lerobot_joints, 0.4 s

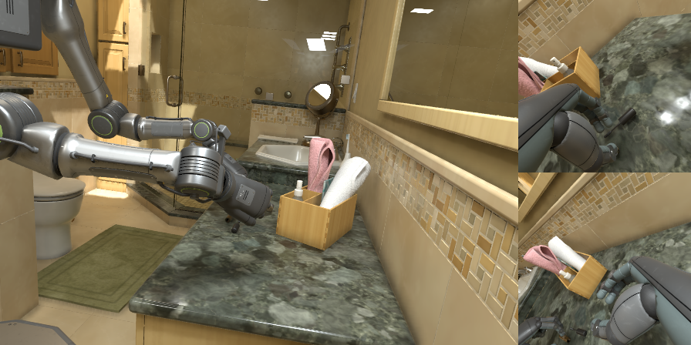R joints 36 -5 53 57 -56 18, 716 89 196, -25 89 -37, 94 14 -30, 33, tips 18 30 148, 28 81 149, 8 81 149, -12 48 79, -26 47 71. L joints 11 21 85 28 -60 -11, 621 378 75, -1 -1 -100, -98 19 1, 27, tips 18 -34 147, 28 -79 149, 7 -79 149, -12 -48 78, -25 -46 71. Torso joints 847. Camera 831 -727 453, -11 97 -23, 99 13 10
{"right_j1.pos": 35.6, "right_j2.pos": -4.9, "right_j3.pos": 53.1, "right_j4.pos": 56.6, "right_j5.pos": -55.7, "right_j6.pos": 17.7, "right_grip.pos": 29, "right_thumb_x.pos": 17.9, "right_thumb_y.pos": 30.1, "right_thumb_z.pos": 148.0, "right_index_x.pos": 28.0, "right_index_y.pos": 81.0, "right_index_z.pos": 149.2, "right_middle_x.pos": 7.8, "right_middle_y.pos": 81.4, "right_middle_z.pos": 149.0, "right_ring_x.pos": -11.9, "right_ring_y.pos": 48.3, "right_ring_z.pos": 78.8, "right_little_x.pos": -25.8, "right_little_y.pos": 46.7, "right_little_z.pos": 71.0, "left_j1.pos": 10.7, "left_j2.pos": 20.8, "left_j3.pos": 85.0, "left_j4.pos": 28.0, "left_j5.pos": -59.7, "left_j6.pos": -11.2, "left_grip.pos": 24, "left_thumb_x.pos": 18.3, "left_thumb_y.pos": -34.2, "left_thumb_z.pos": 147.3, "left_index_x.pos": 28.0, "left_index_y.pos": -78.8, "left_index_z.pos": 148.6, "left_middle_x.pos": 7.5, "left_middle_y.pos": -79.1, "left_middle_z.pos": 148.5, "left_ring_x.pos": -11.9, "left_ring_y.pos": -47.9, "left_ring_z.pos": 78.3, "left_little_x.pos": -25.4, "left_little_y.pos": -46.5, "left_little_z.pos": 70.8, "t1.pos": 847.5}

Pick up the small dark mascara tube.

{"right_j1.pos": 40.9, "right_j2.pos": -5.6, "right_j3.pos": 62.4, "right_j4.pos": 40.6, "right_j5.pos": -49.4, "right_j6.pos": 33.4, "right_grip.pos": 29, "right_thumb_x.pos": 18.1, "right_thumb_y.pos": 30.0, "right_thumb_z.pos": 148.1, "right_index_x.pos": 28.0, "right_index_y.pos": 80.4, "right_index_z.pos": 149.4, "right_middle_x.pos": 7.7, "right_middle_y.pos": 80.9, "right_middle_z.pos": 149.1, "right_ring_x.pos": -12.0, "right_ring_y.pos": 48.4, "right_ring_z.pos": 78.9, "right_little_x.pos": -25.4, "right_little_y.pos": 46.7, "right_little_z.pos": 71.3, "left_j1.pos": 10.5, "left_j2.pos": 20.3, "left_j3.pos": 82.0, "left_j4.pos": 22.5, "left_j5.pos": -56.7, "left_j6.pos": -3.8, "left_grip.pos": 23, "left_thumb_x.pos": 17.8, "left_thumb_y.pos": -33.4, "left_thumb_z.pos": 148.0, "left_index_x.pos": 28.0, "left_index_y.pos": -79.4, "left_index_z.pos": 149.3, "left_middle_x.pos": 7.5, "left_middle_y.pos": -78.1, "left_middle_z.pos": 148.9, "left_ring_x.pos": -12.0, "left_ring_y.pos": -47.9, "left_ring_z.pos": 78.4, "left_little_x.pos": -25.1, "left_little_y.pos": -46.9, "left_little_z.pos": 71.2, "t1.pos": 847.5}
